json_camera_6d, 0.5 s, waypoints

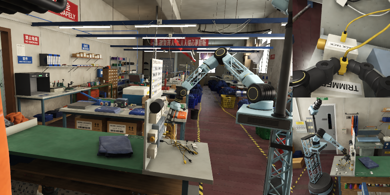R 213 199 1909, -36 91 19, -6 18 -98, 7, tips 0 -13 175, 30 94 176, 0 18 176, -30 95 176. Base. Camera 702, 3 -99 -15
{"arm": {"position": [0.213, 0.199, 1.909], "rotation": [0.931, 0.366, 0.009, -0.062, 0.182, -0.981], "gripper": 0.007, "thumb": [0.000, -0.013, 0.175], "index": [0.030, 0.094, 0.176], "middle": [0.000, 0.018, 0.176], "ring": [-0.030, 0.095, 0.176]}, "base": [0.000, 0.000, 0.000]}

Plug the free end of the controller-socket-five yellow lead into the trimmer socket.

{"arm": {"position": [0.205, 0.198, 1.911], "rotation": [0.930, 0.367, 0.009, -0.063, 0.182, -0.981], "gripper": 0.000, "thumb": [0.000, 0.008, 0.165], "index": [0.030, 0.094, 0.176], "middle": [0.000, -0.013, 0.162], "ring": [-0.030, 0.096, 0.176]}, "base": [0.000, 0.000, 0.000]}
